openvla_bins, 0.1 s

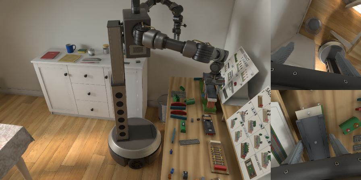R 545 15 1399, 3 84 54, -98 -7 17, 68. L 412 -508 1973, 3 84 54, 7 54 -84, 110. Base. Camera 1716, -3 -84 -54

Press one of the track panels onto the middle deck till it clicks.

128 126 127 128 128 128 157 128 128 128 128 128 128 255 128 128 128
